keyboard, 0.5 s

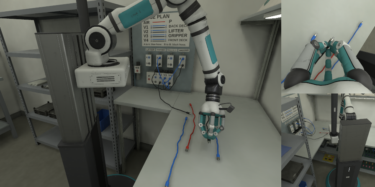R 291 428 556, -18 85 -50, -81 16 56, 11, tips 0 -13 147, 12 -4 147, 8 11 147, -8 12 148, -13 -5 148. Base. Camera 530, -1 37 93, 100 2 0

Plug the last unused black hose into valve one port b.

> d25 r74 w82 q18 l2 x3 ring 0 -2 -2 little 2 2 -1
